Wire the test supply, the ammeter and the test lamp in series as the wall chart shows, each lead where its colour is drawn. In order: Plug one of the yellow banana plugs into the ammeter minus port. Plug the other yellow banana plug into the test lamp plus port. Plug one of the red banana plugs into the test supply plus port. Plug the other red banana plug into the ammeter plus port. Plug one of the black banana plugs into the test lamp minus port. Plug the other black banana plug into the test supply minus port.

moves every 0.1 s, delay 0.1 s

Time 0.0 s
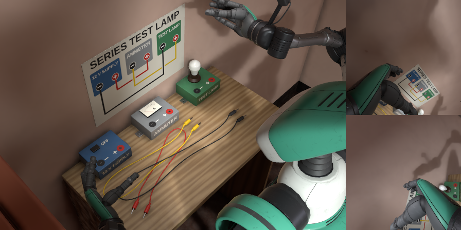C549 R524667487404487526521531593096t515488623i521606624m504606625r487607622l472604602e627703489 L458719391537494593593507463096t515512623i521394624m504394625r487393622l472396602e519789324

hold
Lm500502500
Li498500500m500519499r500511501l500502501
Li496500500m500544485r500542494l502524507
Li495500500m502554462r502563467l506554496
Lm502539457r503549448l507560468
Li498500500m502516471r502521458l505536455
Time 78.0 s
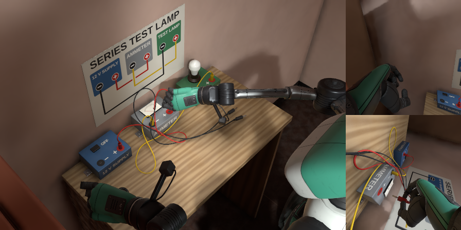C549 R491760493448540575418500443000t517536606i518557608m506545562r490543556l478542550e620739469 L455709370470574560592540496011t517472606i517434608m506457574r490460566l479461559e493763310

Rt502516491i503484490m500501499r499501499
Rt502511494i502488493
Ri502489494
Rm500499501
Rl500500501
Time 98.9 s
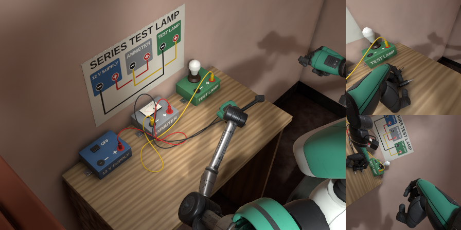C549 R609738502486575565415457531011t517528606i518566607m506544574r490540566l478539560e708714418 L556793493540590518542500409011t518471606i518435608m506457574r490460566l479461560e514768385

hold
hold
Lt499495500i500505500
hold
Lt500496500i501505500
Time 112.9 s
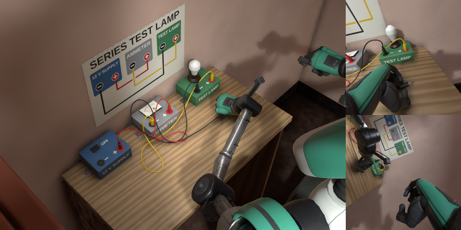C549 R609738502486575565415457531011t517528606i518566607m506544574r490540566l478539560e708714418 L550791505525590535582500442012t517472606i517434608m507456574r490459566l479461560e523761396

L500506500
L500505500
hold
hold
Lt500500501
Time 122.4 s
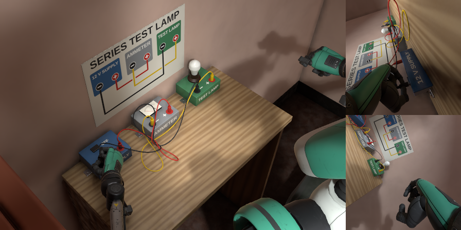C549 R610737502486575565415457531011t517528606i518566607m506544574r490540566l478539560e708713418 L435774440425536556442507418001t517465606i519444608m507455562r490457556l478458551e474732315

L500516500
L500516500
L500515500
L500511500
L500508500
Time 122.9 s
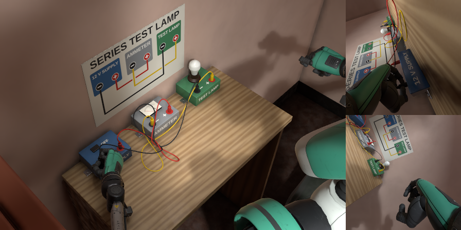C549 R610737501486575565415457531011t517528606i518566607m506544574r490540566l478539560e708713418 L435776440425535556443507418000t515464606i519444608m507455562r490457556l478458551e475735316

hold
hold
hold
L500503500t503488494i503512493
L500500500t500500499i500501500
L500498500t500501500i500499500
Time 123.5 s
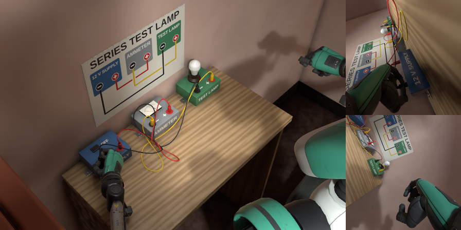C549 R610738502486575565415457531011t517528606i518566607m506544574r490540566l478539560e708713418 L435776440425536556442507419001t515465606i518444608m507455562r490457556l478458551e475734316

L501498499t500502500i500499500
L506497494499500500500t500502500i500499500
L512497490498501500500t500503499i500498499
L517497490495502498500t500508500i499490499m500501504r500502503l501502502e496461499
L516496489493503497500t501509500i499488499m500502507r500501503l500501503e495446507
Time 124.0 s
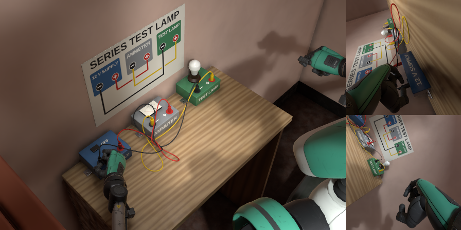C549 R609737502486575565415457531011t517528606i518566607m506544574r490540566l478539560e708713418 L438775437426538556442505419006t515469606i518440608m507455563r490457556l478458551e474729314

L514494489493503497500t501506501i499492500m500502507r500502506l501502505e499449507
L515495488492502497500m500500506r500501504l500501504e503458503
L519490488489503495500m499500505r500500504e506453509
L524480491485505494500r500500502l500500502
L525470498483506493500m500500502r500500502
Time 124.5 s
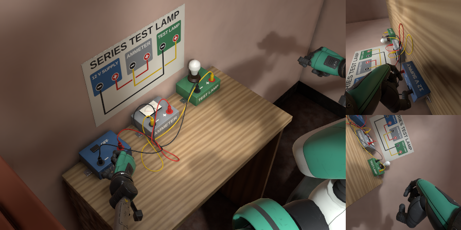C549 R609737502486575565415457531011t517528606i518566607m506544574r490540566l478539560e708714418 L448772432433552553437496423018t516476606i517430608m506457573r490459563l478460557e474704316

L524469504483505493500r500500502l501500502
L519470508485505494500r500500502
L514476507488504495500r500501501
L507486504493502497500r500501501
hold
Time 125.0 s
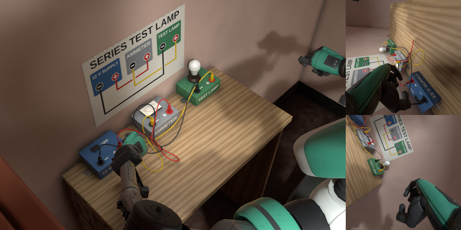C549 R610738502486575565415457531011t517528606i518566607m506544574r490540566l478539560e708713418 L459759433443571542429483431018t516476606i517430608m506457574r490459566l479460559e484676328

L500499500
hold
hold
hold
hold
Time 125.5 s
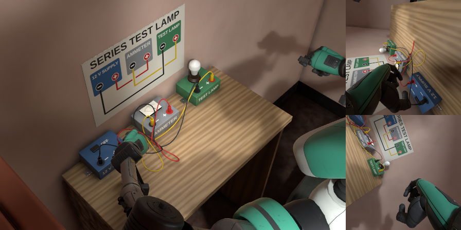C549 R609738502486575565415457531011t517528606i518566607m506544574r490540566l478539560e708713418 L459758433443571541429483431018t516476606i517430608m506457574r490460566l479460559e485675329

hold
hold
hold
hold
hold
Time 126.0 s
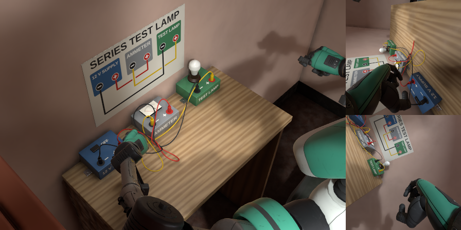C549 R609737502486575565415457531011t517528606i518566607m506544574r490540566l478539560e708713418 L459758433443571541429483431018t516476606i517430608m506457574r490460566l479460559e485675329

done
